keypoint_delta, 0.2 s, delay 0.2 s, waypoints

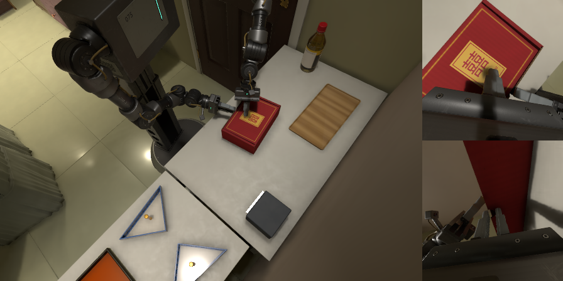R 8 961 654, 94 14 -31, -12 99 8, 15. L 71 941 617, -7 86 -50, -99 1 15, 0. Base. Camera 1005, -9 89 45, 99 10 0

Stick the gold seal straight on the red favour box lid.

R501501499500502503501493502 L487503507499501503499501503 B500500500
